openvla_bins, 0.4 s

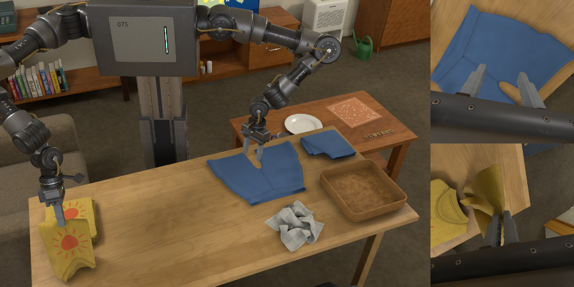R -478 242 1330, 13 96 24, 26 20 -95, 7. L 146 41 1706, -9 86 50, -71 -41 57, 55. Base. Camera 2037, 0 -77 -64

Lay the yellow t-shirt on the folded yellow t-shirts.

123 119 144 122 129 127 15 128 128 128 128 128 128 128 128 128 128
